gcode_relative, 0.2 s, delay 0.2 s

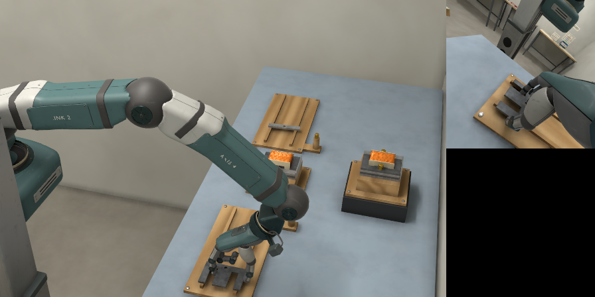R 113 -500 29, -10 1 -99, -1 100 1, 37, tips 15 13 124, 15 86 126, 6 43 70. Base. Camera -872 -790 1082, 78 25 -57, 30 -96 0

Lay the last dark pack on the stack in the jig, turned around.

G91 G1 X0.0 Y-0.1 Z16.7 A0.0 B0.0 C0.0 S22.3
M100 (middle) 0.1 0.0 -1.4
